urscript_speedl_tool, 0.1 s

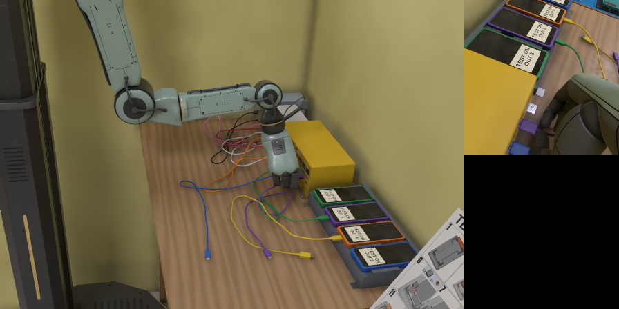R 204 792 1282, 21 88 42, 14 40 -91, 0, tips 22 42 128, 24 71 130, 8 52 89, -13 49 79. Base. Camera 830, 2 49 87, 100 -5 0

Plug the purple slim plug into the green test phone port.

speedl(in_tool([0.000, 0.000, 0.000, 0.00, 0.00, 0.00]), a=5)
rq_move(246)
set_thumb([0.000, 0.000, 0.000])
set_index([0.000, 0.000, 0.000])
set_middle([0.000, 0.000, 0.000])
set_ring([0.000, 0.000, 0.000])
set_base([0.000, 0.000, 0.00])
